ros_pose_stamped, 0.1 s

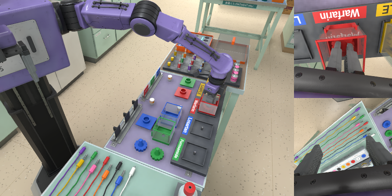R 356 -47 410, 0 0 -100, 0 100 0, 94. L 516 605 65, -1 0 -100, -16 99 0, 12. Base. Camera 840 -46 704, -56 48 -68, 65 76 0
right_pose: {position: {x: 0.3555, y: -0.0474, z: 0.4096}, orientation: {x: 0.001, y: 1.000, z: 0.000, w: 0.000}}
right_gripper: {position: 0.0940}
left_pose: {position: {x: 0.5156, y: 0.6049, z: 0.0649}, orientation: {x: 0.082, y: -0.997, z: 0.000, w: 0.003}}
left_gripper: {position: 0.0124}
base: {forward: 0.0000, left: 0.0000, turn_left: 0.000}

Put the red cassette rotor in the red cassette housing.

right_pose: {position: {x: 0.3554, y: -0.0475, z: 0.4096}, orientation: {x: 0.001, y: 1.000, z: 0.000, w: 0.000}}
left_pose: {position: {x: 0.5161, y: 0.6050, z: 0.0603}, orientation: {x: 0.082, y: -0.997, z: 0.000, w: 0.003}}
left_gripper: {position: 0.0001}
